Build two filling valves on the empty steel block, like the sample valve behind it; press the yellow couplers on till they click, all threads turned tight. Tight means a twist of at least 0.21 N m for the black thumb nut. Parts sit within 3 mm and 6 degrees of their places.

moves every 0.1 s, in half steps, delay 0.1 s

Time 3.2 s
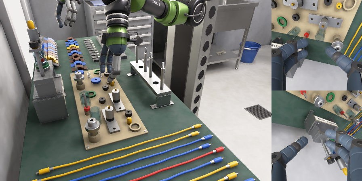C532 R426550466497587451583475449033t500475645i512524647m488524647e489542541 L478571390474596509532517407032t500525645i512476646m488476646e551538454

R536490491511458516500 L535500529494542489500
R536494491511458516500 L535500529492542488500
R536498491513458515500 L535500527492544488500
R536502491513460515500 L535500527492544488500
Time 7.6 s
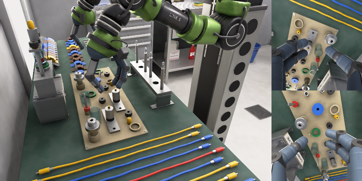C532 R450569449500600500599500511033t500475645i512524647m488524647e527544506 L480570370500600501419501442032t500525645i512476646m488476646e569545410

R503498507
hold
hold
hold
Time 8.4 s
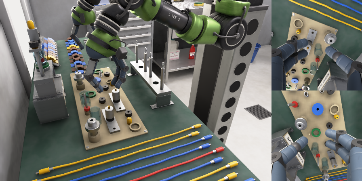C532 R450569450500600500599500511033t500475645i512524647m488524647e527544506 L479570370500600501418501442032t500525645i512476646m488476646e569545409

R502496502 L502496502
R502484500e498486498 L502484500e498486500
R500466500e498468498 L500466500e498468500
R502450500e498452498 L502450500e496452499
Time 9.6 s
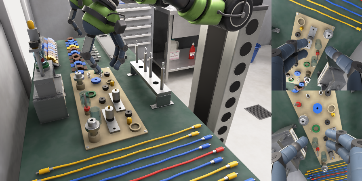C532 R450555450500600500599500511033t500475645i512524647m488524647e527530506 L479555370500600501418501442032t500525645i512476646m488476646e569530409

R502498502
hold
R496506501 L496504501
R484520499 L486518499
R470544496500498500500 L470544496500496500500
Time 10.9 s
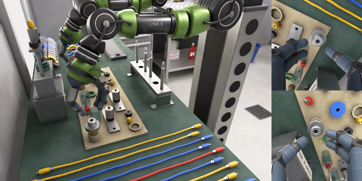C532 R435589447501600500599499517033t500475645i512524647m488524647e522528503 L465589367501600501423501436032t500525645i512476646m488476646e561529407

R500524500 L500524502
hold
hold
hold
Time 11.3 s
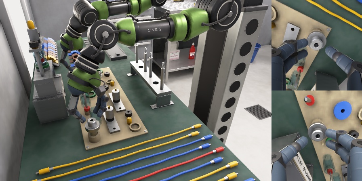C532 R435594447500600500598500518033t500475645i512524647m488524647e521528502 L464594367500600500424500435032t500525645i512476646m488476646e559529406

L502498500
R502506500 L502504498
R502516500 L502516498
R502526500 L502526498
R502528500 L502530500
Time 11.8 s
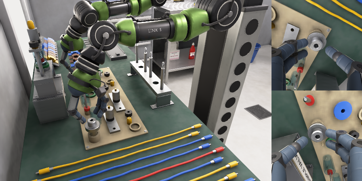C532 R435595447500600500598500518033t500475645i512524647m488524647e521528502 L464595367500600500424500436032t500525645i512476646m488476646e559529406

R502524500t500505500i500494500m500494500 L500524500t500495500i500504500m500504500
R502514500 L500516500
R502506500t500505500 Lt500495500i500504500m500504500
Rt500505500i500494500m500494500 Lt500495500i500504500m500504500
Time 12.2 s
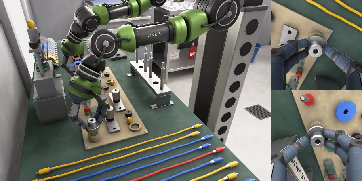C532 R435599447500600500598500518026t500478645i512521647m488521647e520528502 L464599367500600500424500436027t500522645i512478646m488478646e558529406

Rt500501500i500495500m500495500 Lt500495500i500504500m500504500
Rt500499500i500495500m500495500 L502502500t500501500i500504500m500504500
Rt500504499i500498499m500498499 Li500504500m500501500
Rt500511497i500494498m500495498 Lt500493497i500503499m500503499
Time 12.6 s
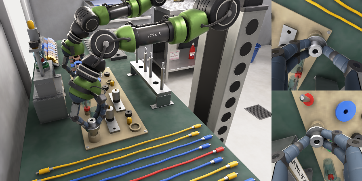C532 R435599447500600500598500518021t500479646i512517647m488517647e520528502 L464599367500600500424500436021t500519646i512481646m488481646e558528406

R500492502t500516494i500491496m500491496 L502494500t500490497
R500476502t500517493i500489496m500489496 L502476500t500490497i500503499m500503499
R509454504i500488496m500488496 L509454508i500505499m500505499
R525430507t500514494 L517428520i500507498m500507498
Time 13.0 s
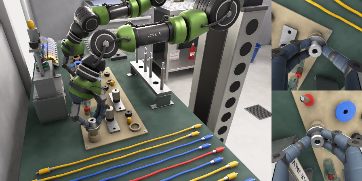C532 R435599447500600500598500518018t500482645i512517647m488516647e520528502 L464599367500600500424500435019t500517645i512481646m488481646e559529406

R554426515 L537422540t500492497i500508497m500508497
R585434525t500514495i500487495m500487495 L559430565t500491497i500509497m500509497
R608450533 L576446582
R617462535 L582458592t500489496i500509497m500509497
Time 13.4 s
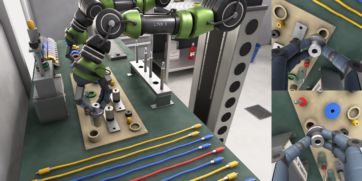C532 R445586450500600500598500518017t500482645i512517647m488517647e531530510 L471586375500600500424500435018t500517645i512482646m488481646e570530411

R619470536 L584464592
R620476534 L582470592t500487495i500510496m500511496
R620480534 L582474592
R622482534 L583476594
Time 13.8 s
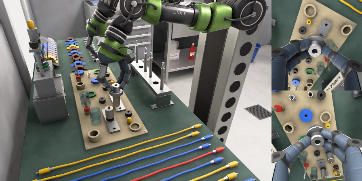C532 R463581456499600500598501518017t500482645i512516647m488516647e542531520 L484580389500600500424499435018t500516645i512482646m488481646e583531413

R621484536 L585478594
R621488536 L585482594
R619492536 L585486594
R612498532 L585492596
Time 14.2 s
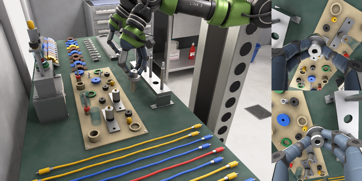C532 R488578463499600500598501518017t500482645i512516647m488516647e553526540 L500576408500600500424499435017t500516645i512482646m488482646e601528409

R594504529 L582498592
R569510522 L577508584
R542512512 L562518569
L543526549
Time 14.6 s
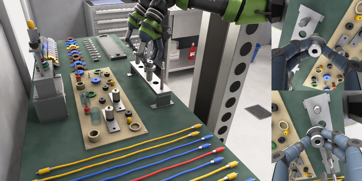C532 R502579468499600500598501518017t500482645i512516647m488516647e552523551 L513576423499600499424499435017t500516645i512482646m488482646e606526400

L523524527i500511496
R502498500
L504504503
hold
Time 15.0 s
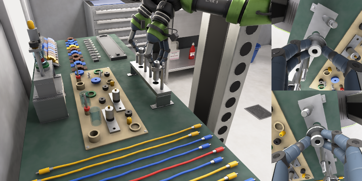C532 R505580468500600500598500518017t500482645i512516647m488516647e551522553 L519580429500600500424500435017t500516645i512482646m488482646e605525395

hold
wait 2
R502500498
L500500500
hold
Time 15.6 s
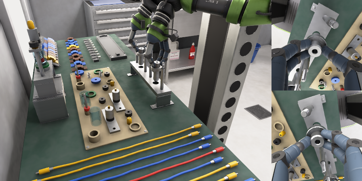C532 R505580468500600500598500518017t500482645i512516647m488516647e551522552 L519580429500600500424500435017t500516645i512482646m488482646e605525395

hold
hold
R498504500500500498500 L500502500502498498500
R496510499499500494500 L500510498503498496500
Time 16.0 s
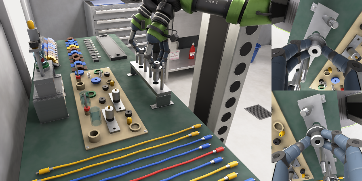C532 R505581468500600500598500518017t500482645i512516647m488516647e551522552 L519580429500600500424500435017t500516645i512482646m488482646e605525395

R496518499 L500518498
R498524500 L500526500
R500536498 L500534500
R502544500 L502542500
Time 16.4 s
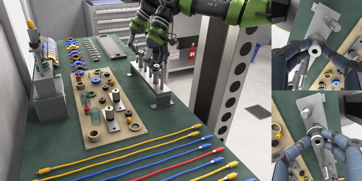C532 R504585468503600500598497518017t500482645i512516647m488516647e552523551 L518585429502600501424502435017t500516645i512482646m488482646e605525396

R502546500 L502546500
R502544500 L502546500
R500536500 L502538500
R502530500 L502530500
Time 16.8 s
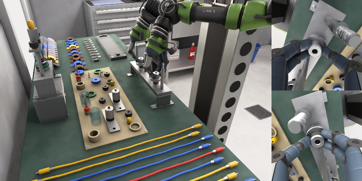C532 R504594468503600500598497518017t500482645i512516647m488516647e552523550 L518594429502600501424502435017t500516645i512482646m488482646e604525396

R502518500 L502518500
hold
Rt500513496
hold
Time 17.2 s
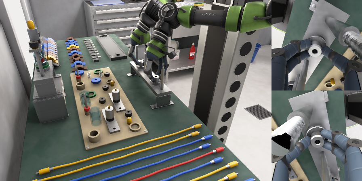C532 R504596468502600500598498518017t500482645i512516647m488516647e551523550 L518596429501600501424502435017t500516645i512482646m488482646e604525397

hold
L500502500t500491498i500508498m500509498
Lt500505502i500493503m500493503
Lt500528507i500473507m500473507
L502504500t500546504i500453502m500453502
Lt500547500i500458501m500458501
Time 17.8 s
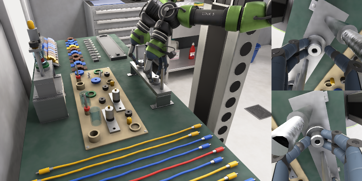C532 R504596468502600500598498518017t500482645i512516647m488516647e551523550 L518595429502600501424502435044t500531650i512471651m488470651e604526397

Lt500534494i500473496m500474496
Lt500519494i500482495m500482495
hold
Lt500503499i500492498m500492498
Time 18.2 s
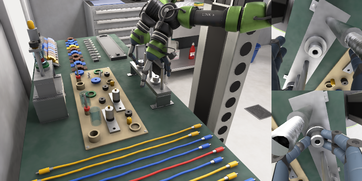C532 R504596468502600500598498518017t500482645i512516647m488516647e551523550 L519596429502600501424502435125t500573646i512431648m488431648e604526397

R500504500t500510497i500490496m500490496 Lt500501500
Rt500494504i500506503m500506503
Rt500469506i500528505m500528505
Rt500455504i500543503m500543503
Rt500455499i500551499m500550499
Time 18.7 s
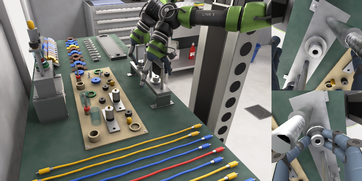C532 R504595468502600499598498518029t500474649i512520648m488521649e551523550 L519596429502600501424502435126t500575645i512426647m488426647e604525397

Rt500469494i500532496m500532496
R502498500t500483495i500520495m500520495
Rt500492497
hold
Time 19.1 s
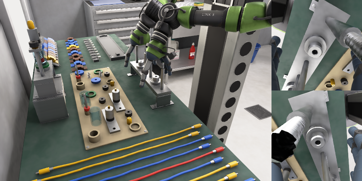C532 R504596468503600500598497518123t500428647i512568648m488569648e551523549 L519596429502600501424502435126t500575645i512426647m488426647e604526397

R500490500t500508499i500492499m500492499 L500490500t500491500i500509500m500509500
R500476500t500512500i500488500m500488500 L500472500t500488500i500512500m500512500
R486460497t500511500i500489500m500489500 L494446497t500489500i500511500m500511500
R465452489t500511500i500489500m500489500 L487418491500498500500t500489499i500510499m500510499
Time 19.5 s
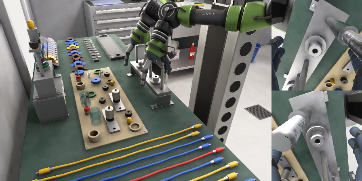C532 R504594468503600500598497518112t500435646i512563647m488563647e552523550 L518593429502600501424502435113t500566646i512436647m488436647e605525396

R436460483502502500500t500511500i500489500m500489500 L467406481500494500500t500489500i500511500m500511500
R408478482502504502500t500511500i500489500m500489500 L441406470500490500500t500489500i500511500m500511500
R390500489t500511500i500489500m500489500 L412424462500488500500t500488500i500512500m500512500
R380514499500504502500t500511497i500489496m500489496 L391446462498488500500t500489497i500511497m500511497
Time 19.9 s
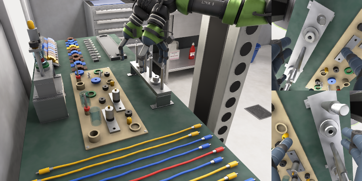C532 R495588465503600500599497517090t500446646i512552647m488553647e554525542 L513579426501600502426502433091t500555646i512447647m488447647e603526400

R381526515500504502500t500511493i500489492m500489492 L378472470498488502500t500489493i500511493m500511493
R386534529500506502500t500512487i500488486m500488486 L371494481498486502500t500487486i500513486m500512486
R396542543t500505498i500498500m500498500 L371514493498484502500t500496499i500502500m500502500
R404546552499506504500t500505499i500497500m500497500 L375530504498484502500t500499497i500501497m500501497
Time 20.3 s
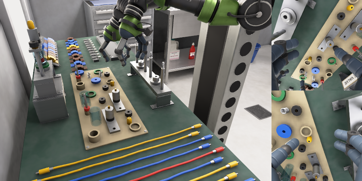C532 R473592467502600500599498514060t500460639i512537639m488537639e552529529 L492573420501600501432502427060t500540639i512462640m488462640e586530410

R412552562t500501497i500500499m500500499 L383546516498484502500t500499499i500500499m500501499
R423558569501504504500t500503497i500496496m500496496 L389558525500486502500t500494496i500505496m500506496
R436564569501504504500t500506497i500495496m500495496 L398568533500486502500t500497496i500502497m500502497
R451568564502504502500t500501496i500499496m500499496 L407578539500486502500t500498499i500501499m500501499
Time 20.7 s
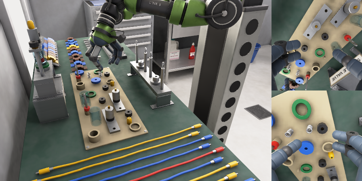C532 R456601477501600499599499511053t500465636i512535637m488535637e547530521 L470580422501600501439501421054t500536636i512465637m488465637e564530416

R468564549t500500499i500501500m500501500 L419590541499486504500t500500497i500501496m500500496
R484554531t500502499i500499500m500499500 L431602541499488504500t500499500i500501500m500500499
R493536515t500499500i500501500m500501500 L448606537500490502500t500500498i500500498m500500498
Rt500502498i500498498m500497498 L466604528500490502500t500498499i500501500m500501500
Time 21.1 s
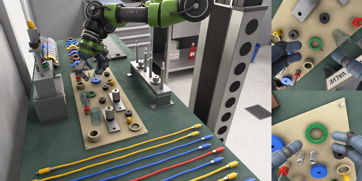C532 R449613486501600500600499510050t500467634i512534635m488534635e543531517 L454596429501600500446500416050t500534633i512467634m488467634e545525421

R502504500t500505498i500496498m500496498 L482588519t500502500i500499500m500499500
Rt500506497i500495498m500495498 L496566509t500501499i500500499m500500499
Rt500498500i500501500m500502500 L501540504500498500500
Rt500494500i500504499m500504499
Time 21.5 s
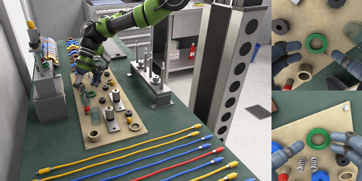C532 R448615487500600500600500510042t500471632i512530633m488530633e542531517 L449613433500600500450500413051t500534632i512467634m488466634e532518426

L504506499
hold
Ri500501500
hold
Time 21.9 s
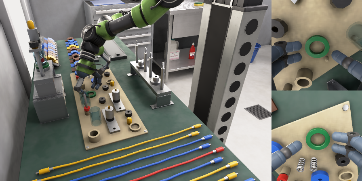C532 R449615487500600500600500510051t500465632i512534633m488534632e542531517 L449615433500600500451500413050t500534631i512467633m488467633e529516427

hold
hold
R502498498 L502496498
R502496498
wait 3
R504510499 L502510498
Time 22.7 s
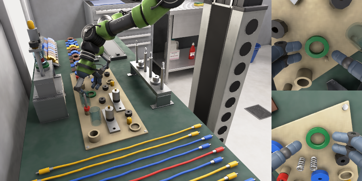C532 R449615487500600500600500510051t500465632i512534633m488534632e542531517 L449615433500600500451500413050t500534631i512467633m488467633e530516427

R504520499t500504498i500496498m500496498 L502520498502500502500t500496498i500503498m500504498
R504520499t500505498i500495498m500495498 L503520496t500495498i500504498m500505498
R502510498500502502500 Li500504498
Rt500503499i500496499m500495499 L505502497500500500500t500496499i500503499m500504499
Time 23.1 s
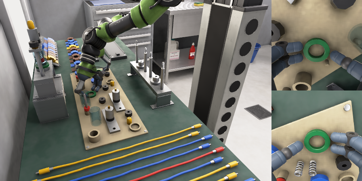C532 R449618487500600500600500510044t500469630i512530631m488530631e542531517 L449618432500600500451500413044t500531630i512470631m488470631e528515427

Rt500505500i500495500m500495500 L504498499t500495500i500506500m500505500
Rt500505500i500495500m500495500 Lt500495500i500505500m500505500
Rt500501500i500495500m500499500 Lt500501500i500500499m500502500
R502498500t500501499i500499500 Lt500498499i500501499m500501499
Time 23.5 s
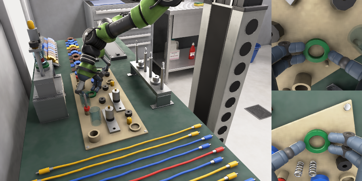C532 R449618487500600500600500509037t500472630i512526631m488526631e542531517 L449618432500600500451500413037t500528630i512473631m488474631e528515427

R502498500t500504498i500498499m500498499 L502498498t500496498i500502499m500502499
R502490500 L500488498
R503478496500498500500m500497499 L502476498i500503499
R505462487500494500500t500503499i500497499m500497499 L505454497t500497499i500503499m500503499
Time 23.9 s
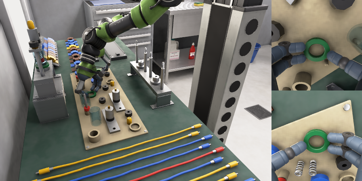C532 R449617487500600500600500509032t500476628i512525630m488525630e542531517 L449617432500600500451500413033t500525628i512474630m488475630e529516427

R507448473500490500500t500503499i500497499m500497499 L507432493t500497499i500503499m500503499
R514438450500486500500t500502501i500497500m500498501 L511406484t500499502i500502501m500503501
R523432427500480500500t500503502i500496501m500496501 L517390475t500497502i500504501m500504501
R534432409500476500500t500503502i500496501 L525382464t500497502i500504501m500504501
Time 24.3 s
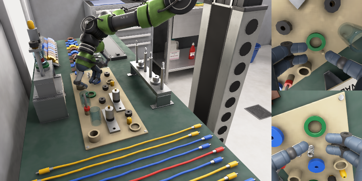C532 R450608481500600500599500515027t500478628i512522630m488522630e544531518 L450604431500600500451500413028t500523629i512477630m488478630e537521424

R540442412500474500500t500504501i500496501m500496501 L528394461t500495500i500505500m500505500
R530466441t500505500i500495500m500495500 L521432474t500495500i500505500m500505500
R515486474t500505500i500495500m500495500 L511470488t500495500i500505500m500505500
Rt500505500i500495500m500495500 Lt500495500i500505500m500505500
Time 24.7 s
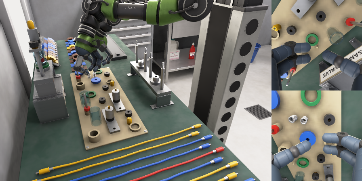C532 R456599468499600501596501528017t500483630i512517631m488517631e544530520 L454588425500600501451500413017t500517630i512482631m488483631e546525420

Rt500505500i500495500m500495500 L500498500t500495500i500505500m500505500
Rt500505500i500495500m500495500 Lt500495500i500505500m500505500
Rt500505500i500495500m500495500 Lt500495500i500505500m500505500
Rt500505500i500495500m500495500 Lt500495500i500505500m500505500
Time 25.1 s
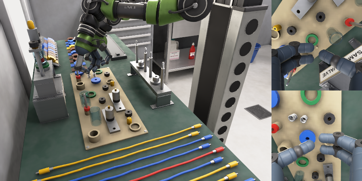C532 R456599468500600500596500528006t500489630i512511631m488511631e544530520 L454588425500600500451500413006t500511630i512488631m488489631e547525420

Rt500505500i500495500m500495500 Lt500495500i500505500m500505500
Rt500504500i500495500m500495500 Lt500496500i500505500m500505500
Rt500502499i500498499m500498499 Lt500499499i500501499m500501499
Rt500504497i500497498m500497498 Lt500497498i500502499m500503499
